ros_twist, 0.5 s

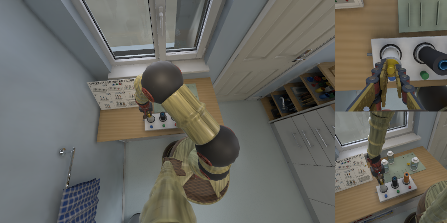R 310 423 175, 0 0 -100, 29 -96 0, 13. Camera 30 209 1065, 35 7 -93, 20 -98 0

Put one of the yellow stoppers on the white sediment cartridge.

twist: {linear: {x: 0.000, y: 0.000, z: 0.000}, angular: {x: 0.00, y: 0.00, z: 0.00}}
gripper: {position: 0.029}
